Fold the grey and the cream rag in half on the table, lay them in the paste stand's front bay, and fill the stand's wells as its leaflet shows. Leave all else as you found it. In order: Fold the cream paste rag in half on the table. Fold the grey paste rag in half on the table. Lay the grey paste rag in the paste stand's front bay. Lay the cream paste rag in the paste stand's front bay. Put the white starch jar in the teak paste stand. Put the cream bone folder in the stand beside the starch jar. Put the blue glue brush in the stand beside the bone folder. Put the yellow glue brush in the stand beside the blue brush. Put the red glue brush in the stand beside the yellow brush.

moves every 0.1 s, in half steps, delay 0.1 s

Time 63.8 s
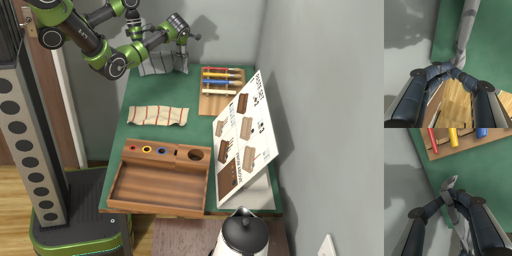C542 R500721620506596528480528406000t500492647i512506648m488507648e436675523 L451721621507595532515531406000t500513643i512499643m488500645e367686589

R498548448518498503500 L498546449516498502500
R499562431515498504500 L497560431513498504500
R498566418512498503500 L495566420510498503500
R497566414510500503500 L497566414508500502500
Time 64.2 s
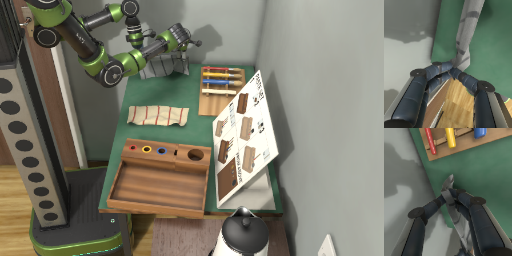C542 R500724615505593536481537409000t500492647i512506648m488507648e433679516 L451724617505591541516539409000t500512643i512499643m488500645e363685592

R498566412507500504500 L498566412505500504500
R498566412507498504500 L496566412503500503500
R498566412507498504500 L498566412503498503500
R497564414507498504500 L497564414503498503500
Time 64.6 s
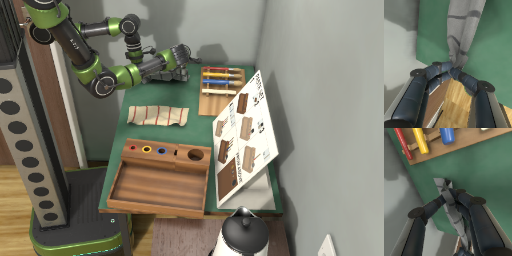C542 R500736600503591542481541411000t500492647i512506648m488507648e428683507 L451736602503589545516545412000t500512643i512499643m488500645e361685597

R496556424 L496556424503498503500
R497544437504498501500i500480490 L497544437
R497524458t500518490i500487493m500485492 L497524458t500489496i500503498m500507496
R499508473502500501500t500501496i500502497m500501497 L497508472t500500501i500491502m500492500
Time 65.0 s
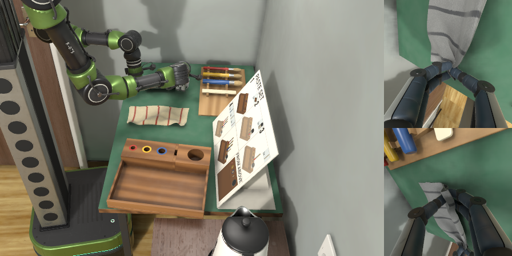C542 R499746588501589545481544412000t500492647i512506648m488507648e425685501 L451745590501588548516547413000t500512643i512499643m488500645e364686601

R498498485t500489499i500512499m500512499 L498498485t500508502i500482503m500482501
R499492487t500486499i500514499m500514499 L497494487t500510503i500481503m500481501
R499490489t500486501i500513501m500513500 L499492489m500484501
R499490489t500494500i500506500m500506500 L499490489t500504501i500494501m500493501
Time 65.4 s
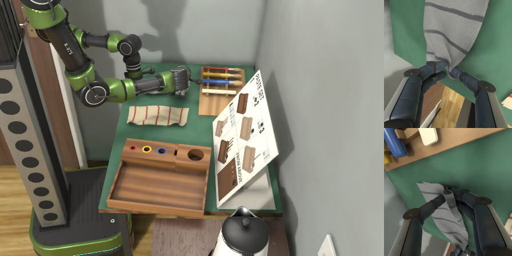C542 R499747584501589546481545413013t500484645i512514646m488514646e424685499 L451746586501588548516547413014t500517644i512486646m488487646e366686602

Ri500502500
Rt500501500
hold
hold
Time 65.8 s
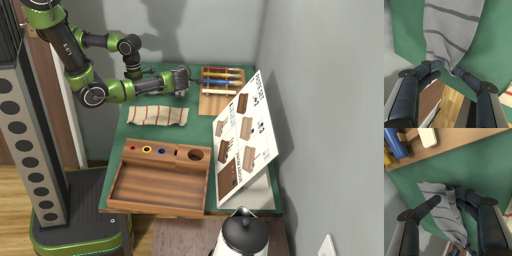C542 R499746583501589546481545413024t500479645i512520646m488521646e423685499 L451745585501588547516547413025t500521645i512479647m488480647e366686602

hold
hold
hold
R496498499
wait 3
R499496481t500498500i500502500m500501500 L497496481t500502500i500499500m500498500
R498490464496500501500 L498490464498500499500
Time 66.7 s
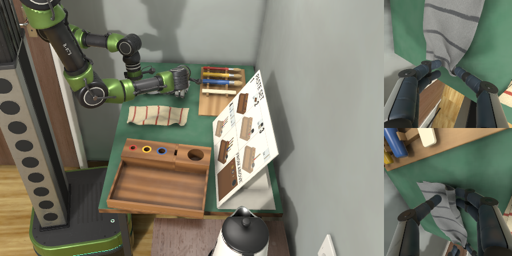C542 R499746583500589546481545413024t500479645i512520646m488521646e423685498 L451745585501588547516547413025t500521645i512479647m488480647e366686602

R498480462487498501500 L498480462490500499500
R499468473479498500500m500501500 L498470470481500501500
R499460487471498500500 L498464485473500501500
R499460498467500499500 L499462496469500500500t500499500m500501500
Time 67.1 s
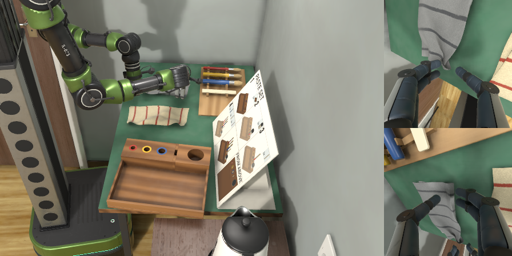C542 R499743577500592539482538410028t500477645i512522646m488522646e422686497 L451742579500591542516541410028t500523646i512479647m488478647e367686602

R499464510464500496500t500504499i500497499m500496499 L498466506466500497500
R498470522461502491500t500501500i500501500m500499500 L498472516465500492500
R497476532458502488500t500506498i500496499m500495499 L497478526461500489500
R497480539458502486500t500499501i500500501m500501501 L497482532460502487500
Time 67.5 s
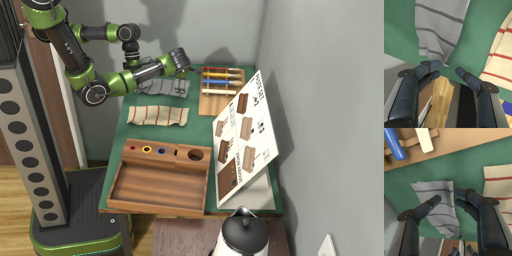C542 R499738579502598519482520404025t500479645i512521646m488520646e424685500 L451737580503597524516523404027t500522645i512479647m488479647e363685601

R499484535464502488500 L498488531466502486500
R500488529472502490500t500497501 L500490523474502489500
R500492516481502493500m500501500 L500494515
L500496506493500496500
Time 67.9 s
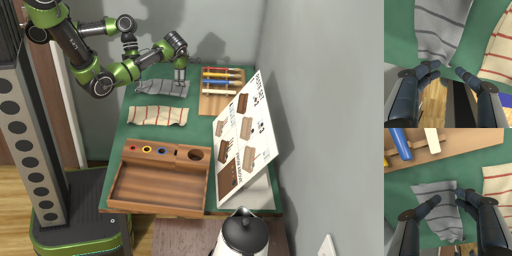C542 R499735584508600500482501402025t500478646i512521647m488521647e427683507 L451735584509599505516504401026t500522645i512479647m488479647e357684595

hold
R498498499
hold
hold
R498502499493496502500 L498504508507504504500
